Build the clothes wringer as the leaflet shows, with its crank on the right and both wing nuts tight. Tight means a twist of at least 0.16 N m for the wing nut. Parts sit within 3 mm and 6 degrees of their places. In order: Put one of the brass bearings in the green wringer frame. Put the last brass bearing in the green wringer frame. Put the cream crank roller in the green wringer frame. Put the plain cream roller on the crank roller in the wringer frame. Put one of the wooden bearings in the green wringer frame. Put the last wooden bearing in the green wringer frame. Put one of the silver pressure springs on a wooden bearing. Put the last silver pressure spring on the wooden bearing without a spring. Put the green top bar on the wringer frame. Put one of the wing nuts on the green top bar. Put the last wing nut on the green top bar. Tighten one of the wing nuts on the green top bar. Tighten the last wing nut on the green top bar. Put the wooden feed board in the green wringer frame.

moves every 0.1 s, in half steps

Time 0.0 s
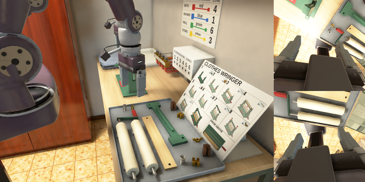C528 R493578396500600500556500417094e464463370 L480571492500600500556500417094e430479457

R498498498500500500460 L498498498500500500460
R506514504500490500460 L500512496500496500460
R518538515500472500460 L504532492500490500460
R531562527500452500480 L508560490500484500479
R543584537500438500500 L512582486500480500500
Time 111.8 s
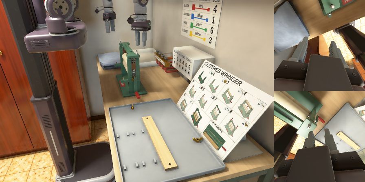C528 R504568510499600500589500454029e464459487 L450564597500600499462499408058e424445578

R545518401500546500500
R541540409498544498500 L498498498502500500494
R538560417498544498500
R536572423498544498500 L498498498500500500494
R534578425498546498500
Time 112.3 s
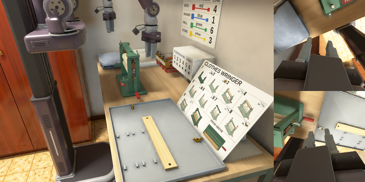C528 R517580484499600500559501420029e475468475 L450564597500600500462500408040e424445578

R534578425498544498500 L498500500500500498494
R534580427500544498500
R532580427500544498500 L498498498500500500495
R532580425498544496500
R534580425498544496500
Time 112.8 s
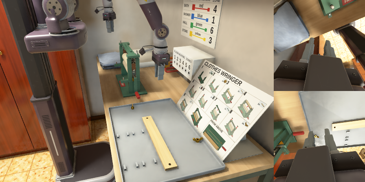C528 R526601464499600501522501403029e487487464 L450564597500600500462500408029e424445578

R534580427498546498500
R534580427498546498500
R530572433498540498500
R525556447500532496500
R515536466500520496500
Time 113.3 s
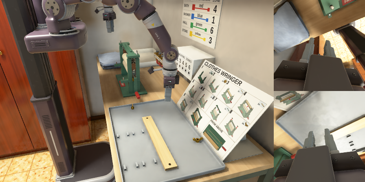C528 R535621447499600501485501401029e492510452 L450564596500600500462500408029e424445578

R506516486
R500504498498502498500
hold
hold
hold
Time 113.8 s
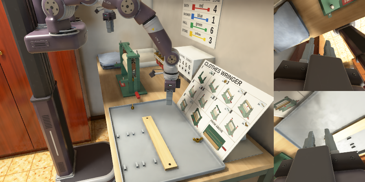C528 R536623445500600500481500402029e492512452 L450564597500600500462500408029e424445578

hold
hold
R498498502
hold
hold
hold
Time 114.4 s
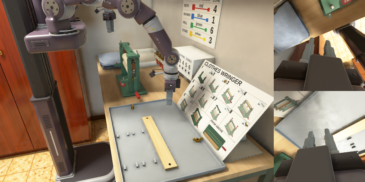C528 R536623445500600500481500402029e492512452 L450564597500600500462500408029e424445578

B499498501
B498490504
B496480509
B494469514
B492459518
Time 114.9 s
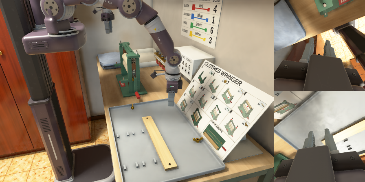C528 R538623442500600500483500401029e493512446 L448565591500600499464499407029e422445570

B490450522
B488444525
B488439527
B488436528
B487434529
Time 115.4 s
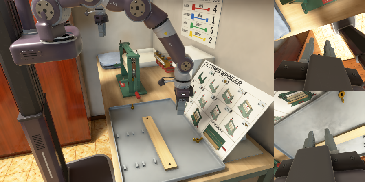C528 R546623422500600500494500400029e500512425 L441564561500600500474500403029e418445542

B487435529
B488437528
B489441526
B489447523
B491455520
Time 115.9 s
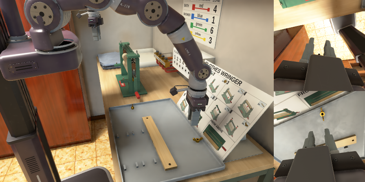C528 R555623405500600500503500400029e509512403 L438564534500600500483500401029e416445511

B493464516
B494473512
B496484507
hold
hold
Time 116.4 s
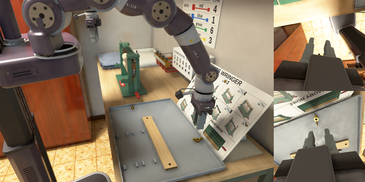C528 R558623399500600500507500400029e513512395 L437564524500600500487500401029e416445500

hold
hold
hold
R508498500 L511512480500488500500
R516498506 L527532463500474500500
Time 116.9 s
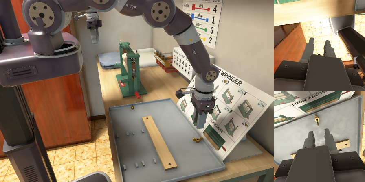C528 R559623400500600500506500400029e514513395 L438567522500600500493500400029e417445500

L543550451500460500500
R504500504 L554560440500450498500
L558564432500446498500
L558564428500446498500
L558564428498446498500
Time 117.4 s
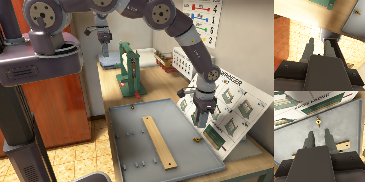C528 R561623401500600500507500400029e514514395 L453583506499600501538501408029e436456498

L558566428498446498500
L558566430500446498500
L558566430500446496500
L558564430498446496500
R496496500 L556566430498444498500
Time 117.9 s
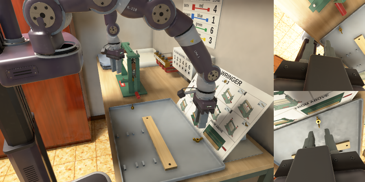C528 R561623401500600500507500400029e514514395 L469601487499600500579501438029e455473486

L558566430500444498500
L560564430500446498500
L558564430500446496500
L554562432498446496500
L546552443498456498500
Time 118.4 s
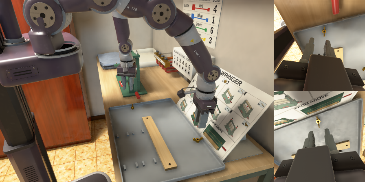C528 R561623401500600500507500400029e514514395 L483617471499600501598501479029e466492471

L535540457498468498500
L517520478498482498500
L504506492
L498500500500498498500
hold
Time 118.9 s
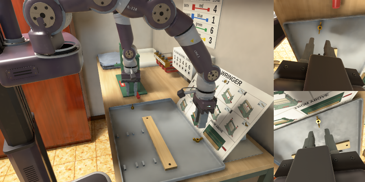C528 R561623401500600500507500400029e514514395 L488623465499600500600501495029e468499467

hold
R498516502 L498516504500498498500
R498534502 L498534510500496498500
R498552504 L498552514498494498500
R498562504 L498562512498492498500
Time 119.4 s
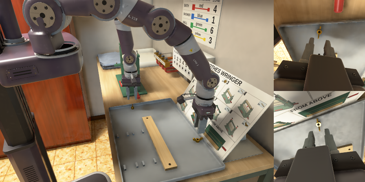C528 R561630401500600500506500400029e514522396 L488630467500600500600500498029e469505469

R496562504 L498560508
R496556502 L496554504
R496546500 L496546502
R498536500 L498538502
R498524500 L498526502
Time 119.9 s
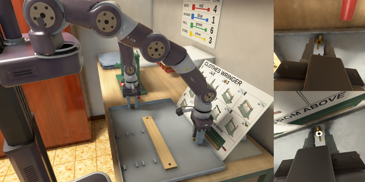C528 R561645401499600500507500400029e511539396 L488645468500600500600500500029e469519469

R498514500 L498516500
R498504500 L498506500
R496500500
hold
R496498502500500500494 L498498500500500500494
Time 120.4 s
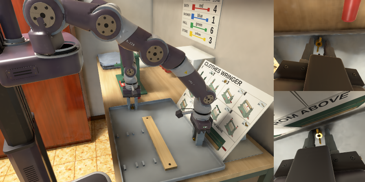C528 R561647401500600500507500400025e510542395 L488647468500600500600500500027e469522469

hold
R498496500500500500494 L498498500500500500494
hold
R498496500500500500494 L498498502500500500494
hold
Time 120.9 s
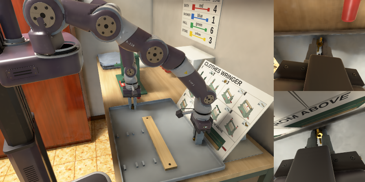C528 R561647401500600500507500400016e510543395 L488647468500600500600500500016e469522469

R496494500 L496496500
R496482500 L496484500
R496466500 L498468500
R496448502 L498450502
R496438502 L496440502
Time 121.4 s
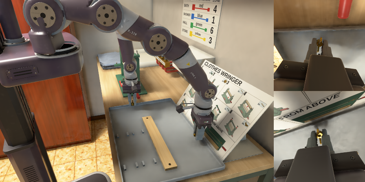C528 R561639401500600500507500400016e512534396 L488639468501600500600499500016e469515469

R496442500 L496446500
R496456500 L496460500
R496474500 L498478500
hold
hold
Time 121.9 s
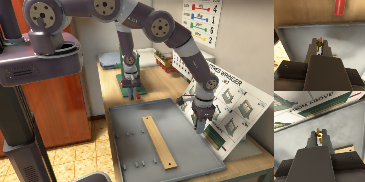C528 R561632401500600500507500400016e513523396 L488632468500600500600500500016e469507469

hold
hold
hold
L494498502
R496496502 L494498502
hold
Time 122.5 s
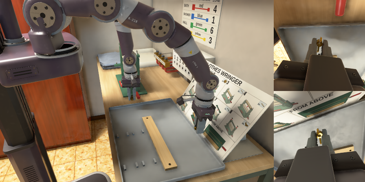C528 R561632401500600500507500400016e513523396 L488632468500600500600500500016e469507470

hold
hold
R484484516500498500500 L492474510500498498500
R469468533500496500500 L487446520
R453452551500492500500 L479420529500496500500
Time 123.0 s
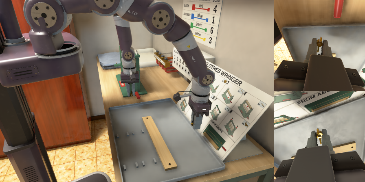C528 R557628406500600500509500400016e513518398 L487624471501600500600499501016e468501471

R442444564500488500500 L475406535500494502500
R436438570500488500500 L473398537500494502500
R438440570500488502500 L473396539
R438440570500488502500 L475394537500496502500
R438440568500488502500 L477396537500494502500
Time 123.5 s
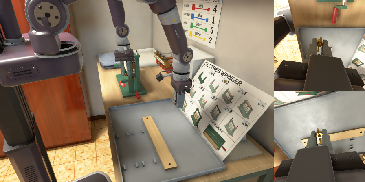C528 R543614423501600500519500402016e506497411 L481600480501600499600499505016e459476478

R438438570500488502500 L475396539502494502500
R438440570500488502500 L473394539502496502500
R438440570500488502500 L473394537500496502500
R438440570500488502500 L475398539500494502500
R440440570500488502500 L469410547500494502500
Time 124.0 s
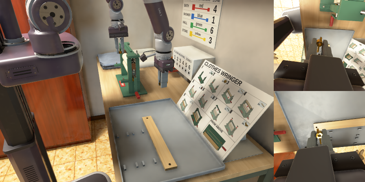C528 R525596443501600500530499405016e494481422 L474570491502600499599498511016e441453483

R440440570500488502500 L464428557502494502500
R440440570500488502500 L456456573
R440440570500488502500 L446480588500496502500
R440440570500488502500 L441494594500494502500
R438440570500488502500 L439498596502494502500
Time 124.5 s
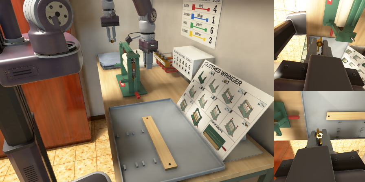C528 R509580462501600499541499409016e480469430 L462562512501600498599499515016e428447491

R440440568502488502500 L439500596504496502500
R440438568502488502500 L439498596504496502500
R440440568500488502500 L441498596502494502500
R444442566500488500500 L443498592502494502500
R452452555500490500500 L450498579
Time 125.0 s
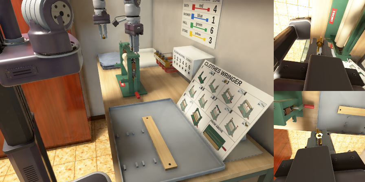C528 R493565480501600500550499414016e467462435 L446562538501600499598499520016e421448504

R463464539500492502500 L462498559504498502500
R481480521 L479498529
L494496506
R500498496
hold
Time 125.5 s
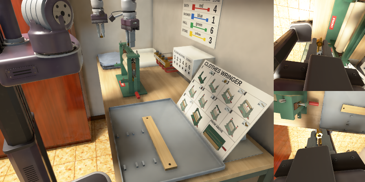C528 R490562484500600500553500415016e464460437 L443562544500600500598500520016e418449508

hold
hold
hold
R500500494 L500498496
hold
